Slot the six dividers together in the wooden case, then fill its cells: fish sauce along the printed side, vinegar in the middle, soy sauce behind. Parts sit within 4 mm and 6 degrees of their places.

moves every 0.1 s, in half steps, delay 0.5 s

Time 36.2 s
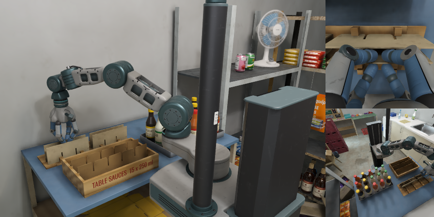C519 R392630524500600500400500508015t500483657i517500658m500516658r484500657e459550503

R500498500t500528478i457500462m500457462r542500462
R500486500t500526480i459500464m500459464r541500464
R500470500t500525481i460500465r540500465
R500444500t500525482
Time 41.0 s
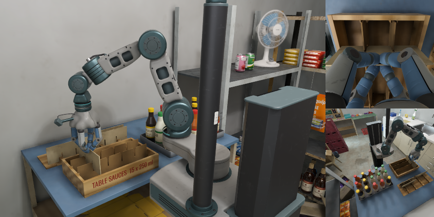C519 R430620483502600502508498600003t500489655i511500656m500511656r489500656e492520485

R501516498i461501466r540501465e495508505
R503532497i461501466r540501465
R502542499i461501466r540501465
R501542498i461501466r540501465
R500532500i461501466r540501465
R499520502t500518488i468501476m499467474r532501475
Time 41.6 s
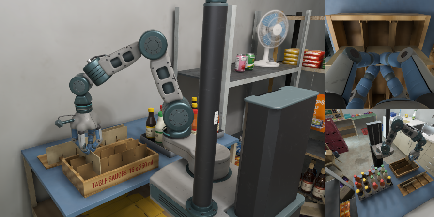C519 R430621483501600502508498600002t500489655i511500656m500511656r489500656e492520485

Rt500506496i488501493m500488493r512501493
R500504500t500499500i501500500m500501500r499500500
Rt500497500i503500500m500503500r497500500
Rt500496500i505500500m500505500r495500500
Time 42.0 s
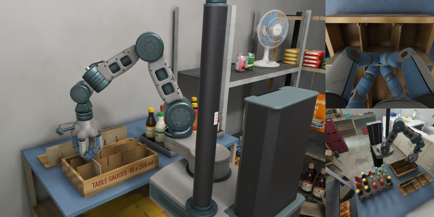C519 R430629482501600503508497600002t500489655i511500656m500511656r489500656e489523485

Rt500491501i510500500m500510500r491500500
Rt500489502i511500501m500511501r490500501
Rt500494502i507500501m500507501r493500501
Ri502500501m500502501r497500501
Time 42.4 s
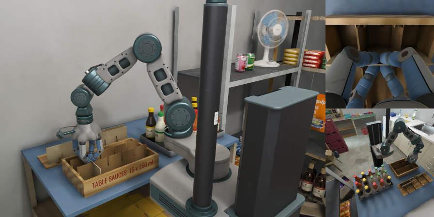C519 R430631483501600503508497600006t500487656i512500657m500512657r488500656e487523485

hold
Rm500499500
hold
hold
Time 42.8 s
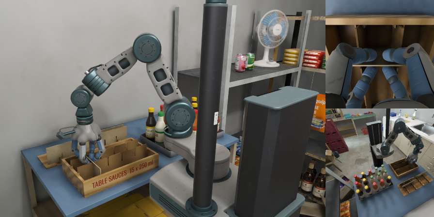C519 R430631483501600503508497600026t500478657i522500657m500522657r479500657e487523485

R502488501
R502472501
R500452500
R498440501500498500500
R486448515500488500500
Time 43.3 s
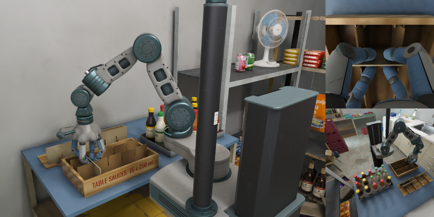C519 R430631483501600502508498600026t500478657i523500658m500523658r477500658e487523485

R474466528501476498500t500504500i496500500m500496500r504500500
R463482540499460498500t500507497i490500496m500490496r510500496
R457490545498446499500t500503500i497500500m500497500r504500500
R456492550498440499500t500507497i489500495m500489495r511500495
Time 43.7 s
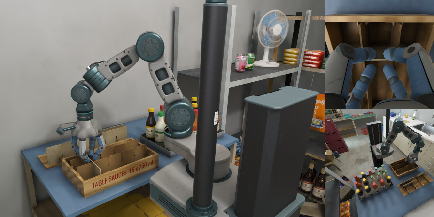C519 R430626483501600502508498600027t500477658i523500658m500523658r477500658e491522485

R456492550500440500500t500498501i502500501m500502501r497500501
R454494548500440500500t500498501i503500502r497500502
R454496548500440500500m500505503r495500503
R456496548500438500500
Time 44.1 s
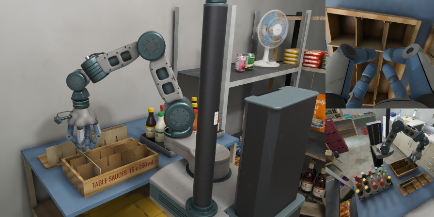C519 R425617488501600502490498599020t500481657i519500657m500519657r480500657e490522487

R456496548499438502500
R456496548499440502500
R454496548500440500500
R454498548500440500500
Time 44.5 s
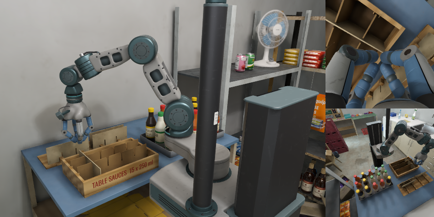C519 R416616498501600501448499585015t500482657i516500656m500516656r483500656e483526491

R457498545500442500500
R468498537499454502500
R476498527501468502500
R488498513502482501500
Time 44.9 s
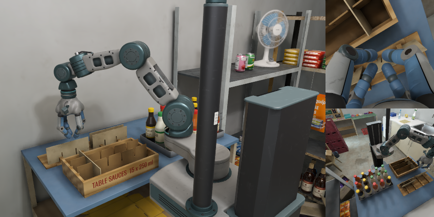C519 R406615509500600500416500554019t500481657i519500658m500518658r481500658e475532496

R495500503
hold
hold
R505518497
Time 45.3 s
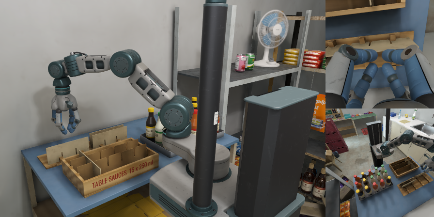C519 R397614518500600500401500516019t500481657i519500658m500518658r481500658e466540500

R506536491
R506550493499500502500
R503554495
R502548499
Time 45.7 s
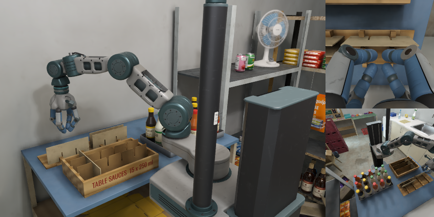C519 R396614520500600500400500508019t500481657i519500658m500518658r481500658e465542500

R502538501
R502524501
R500514500t500505500i494500500m500494500r505500500
R500508500
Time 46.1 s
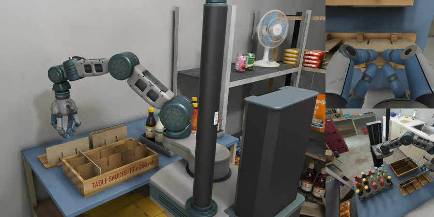C519 R397621519500600500400500508019t500481657i519500658m500518658r481500658e465542500

R500506500t500505500i494500500m500494500r505500500
R500502500t500505500i494500500m500494500r506500500
Rt500501500i498500499m500498499r501500500
Rt500511493i481500488m500481488r518500489
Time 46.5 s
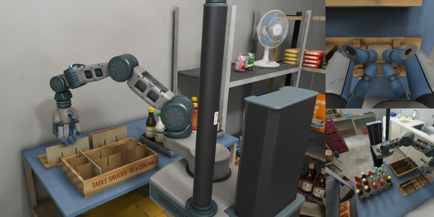C519 R397629519500600500400500508019t500481657i519500658m500518658r481500658e464544501

Rt500522485i466500474m500466474r533500475
R500498500t500529478i457500462m500457462r542500463
R500486500t500527480r540500465
R501472498t500526481i459500464m500459464
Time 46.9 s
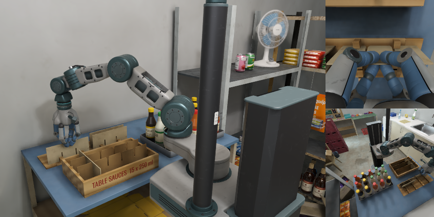C519 R397630519499600500400499508008t500487658i513500659m500513659r486500658e464544501

R505450497e515488500
R512432493
R533426484
R551436472499502498500
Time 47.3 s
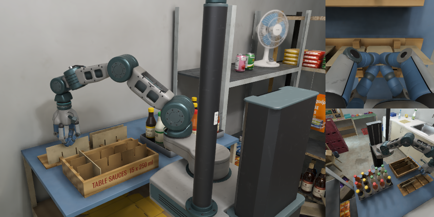C519 R397630519500600500400499508003t500489655i511500657m500511657r489500656e464544501

R560454468499508498500
R558472470499518498500
R551484472499536498500
R546488475499552498500
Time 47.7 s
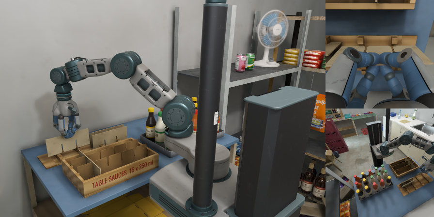C519 R399618518499600500400499508002t500489655i511500657m500511657r489500656e467541500

R543492476499560498500
R545494477497562497500
R543496476497562497500
R543496476499560496500
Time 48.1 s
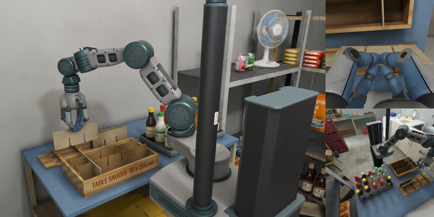C519 R411610511500600500402500518002t500489655i511500657m500511657r489500656e479531498

R544498474499560496500
R544498474497562495500
R545500477497562495500
R543500476497560495500
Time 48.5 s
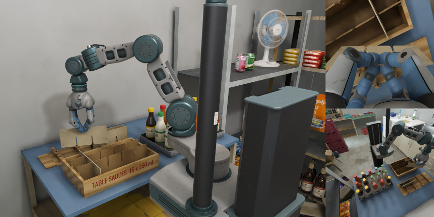C519 R420608506500600499419501558002t500489655i511500657m500511657r489500656e488525495

R543500476499560496500
R543500476500558494500
R536502481498550493500e525494500
R526502486497538495500e517496505
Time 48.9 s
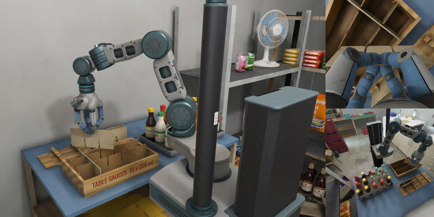C519 R430608500502600497453503588002t500489655i511500657m500511657r489500656e496521493

R516502494499522498500
R505500497
hold
hold
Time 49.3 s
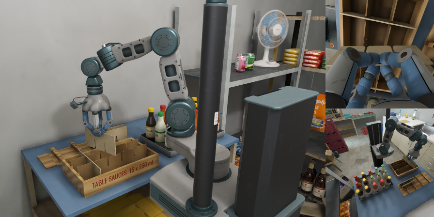C519 R439608495504600496494505600002t500489655i511500657m500511657r489500656e503518491

R500504500504498499500
R501512498506498500500
R499522498
R500528500502500501500
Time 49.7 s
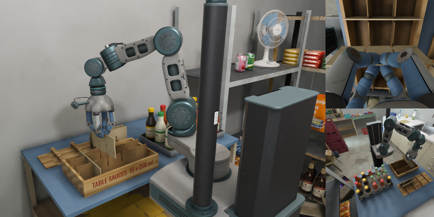C519 R442608494505600494509505599002t500489655i511500657m500511657r489500656e506518492

R499528502t500525482m500459463
R500526500
R499518502
R497508505
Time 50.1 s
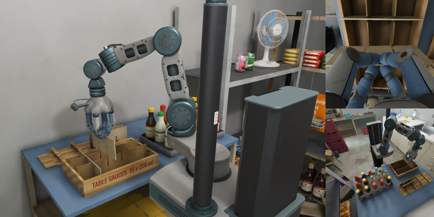C519 R442610493505600497508503600002t500489655i511500657m500511657r489500656e505518491

R497504503502500501500
R499506502503500503500
R503510497505500505500
R505512495507500506500
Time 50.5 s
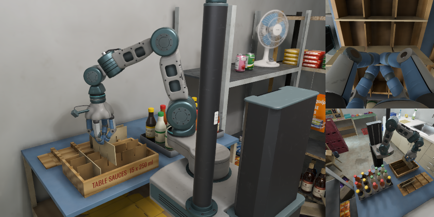C519 R442616494505600497508502600002t500489655i511500657m500511657r489500656e503518491

R503514495509500506500
R503514495507500506500
hold
R502502501
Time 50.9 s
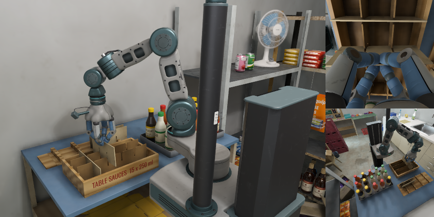C519 R441617494504600499508501600002t500489655i511500657m500511657r489500656e502518491

hold
R500500500
R500502500
R501516498
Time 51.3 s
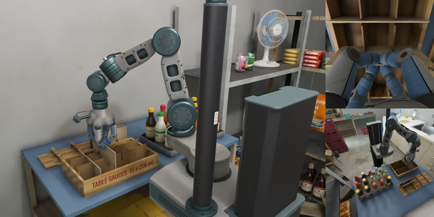C519 R442620493500600504508496600002t500489655i511500657m500511657r489500656e504518490

R501532496
R501542498
R500542500
R500532500
R500520500t500519488i467501474m501467474r532501476
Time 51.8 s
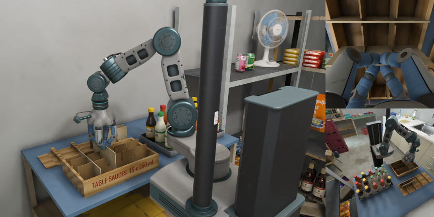C519 R442621493500600504508496600002t500489655i511500657m500511657r489500656e504518490

Rt500507496i488500493m500487493r512500493
R500502500t500499500i501500500m500501500r499500500
R500502500t500497500i503500500m500503500r497500500
Rt500496500i505500500m500505500r495500500
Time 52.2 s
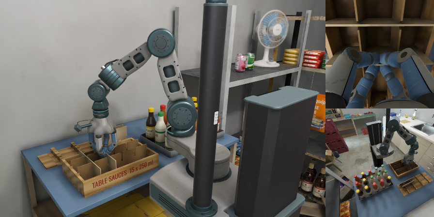C519 R442629493500600504508496600002t500489655i511500657m500511657r489500656e500519489

Rt500490501i510500500m500510500r491500500
Rt500489501i511500500m500511500r490500500
Rt500493501i507500500m500507500r493500501
Rt500499501i502500501m500502501r497500501
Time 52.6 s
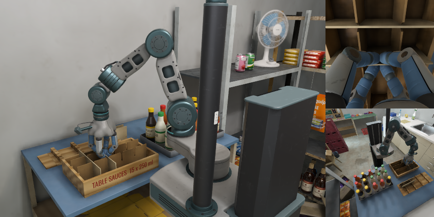C519 R442631493500600504508496600006t500488656i512500657m500512657r487500657e498520490

Rr500500501
Ri499500500m500499500
hold
hold
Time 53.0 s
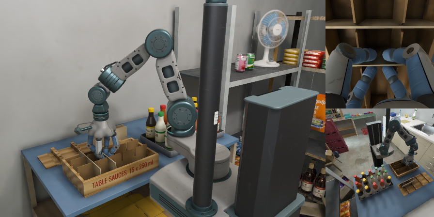C519 R442631493500600504508496600026t500477657i522500657m500522657r479500657e498520489

R500486500
R500470500
R500452500
R501442504
R496450524501488498500
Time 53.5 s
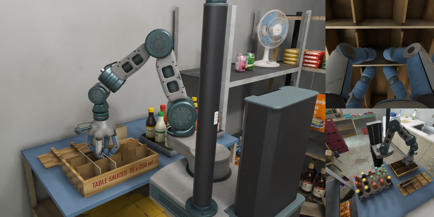C519 R442631493500600504508497600026t500478658i522500657m500522657r477500658e498520490

R491466549499474498500t500504500i496500500m500496500r504500500
R487482573499458498500t500507497i491500496m500491496r510500495
R486488585499446498500t500503500i497500500m500497500r503500500
R485492589499440498500t500507497i490500496m500490496r511500495
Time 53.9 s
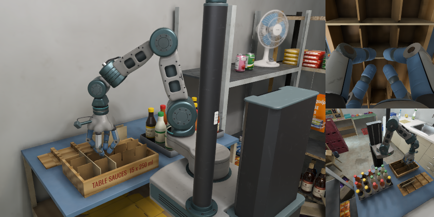C519 R442624493499600504508496600026t500478658i522500657m500522657r477500658e502519489

R485494589499438498500t500498501i503500502m500503502r497500502
R484494591498438499500t500498501i503500502m500503502r497500502
R484494591500438500500
R487496590500438500500i502500501
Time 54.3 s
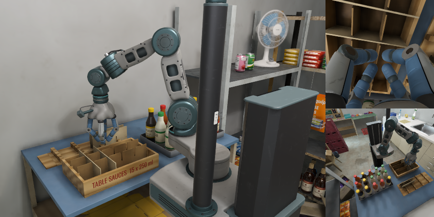C519 R440617505500600503484497599016t500483656i517500656m500517656r483500656e504518492

R485498589500436500500
R484498591500436500500
R485496589500438500500
R486496585500440500500
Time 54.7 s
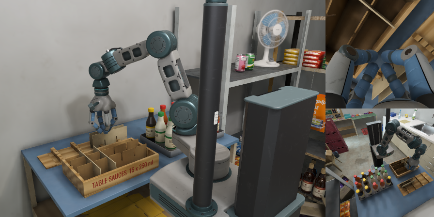C519 R437615524500600501442500582017t500482657i518500657m500518657r483500657e500521500

R487498581502444501500
R488500561501458502500
R492500539501472502500
R497498518502486501500
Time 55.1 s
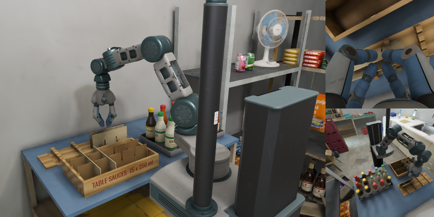C519 R434614543501600500411501546018t500482657i519500657m500519658r482500658e495527510

hold
hold
hold
R503518497
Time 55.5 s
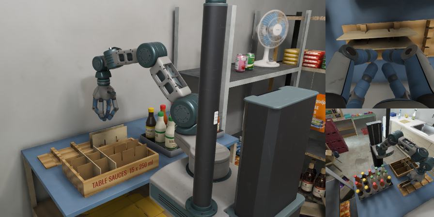C519 R431614558500600500401500512018t500482657i519500657m500519658r482500658e490533518

R504538493
R504550493
R503554495e500516508
R503550497
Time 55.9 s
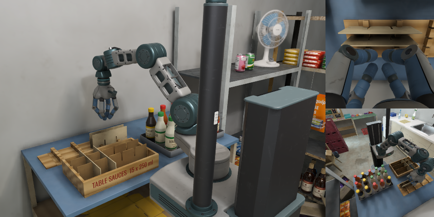C519 R431614560500600500400500508018t500482657i519500657m500519658r482500658e489535519

R502538499
R501524498
R500514500t500505500i495500500m500495500r505500500
R499508502
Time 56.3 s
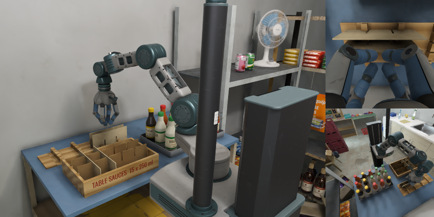C519 R432622559500600500400500508018t500482657i519500657m500519658r482500658e489535520

R500506500t500505500i495500500m500494500r506500500
Rt500505500i495500500m500494500r506500500
Rt500501499i499500499m500498499r502500499
Rt500511493i482500490m500482489r518500489
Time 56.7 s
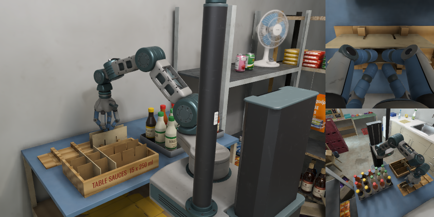C519 R432630558500600500400500508018t500482657i519500657m500519658r482500658e488538521

Rt500522484i467500475m500467474r534500474
R500498500t500529479i458500464m500458463r542500463
R500486500t500527481i461500466m500460466r540500465
R500470500t500526482
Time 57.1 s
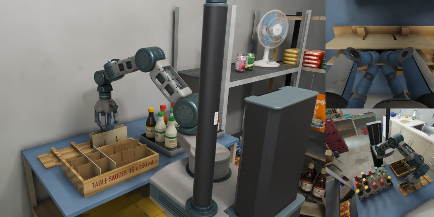C519 R432630558500600500400500508008t500487658i514500658m500514658r486500659e488538521

R500444500
R501420498i462500467
R505408489
R508412479
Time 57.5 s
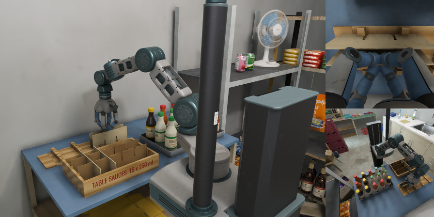C519 R432630558500600500400500508002t500490655i510500656m500510656r489500656e488538521

R514438464
R521468450
R527490437499506498500
R528500431498516499500
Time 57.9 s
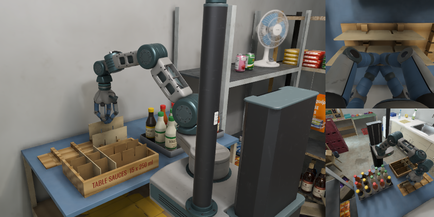C519 R432617558500600501400500508002t500490655i510500656m500510656r489500656e490535519

R526504434496534499500
R523504442497552497500
R521504445499560498500
R521502445499562498500
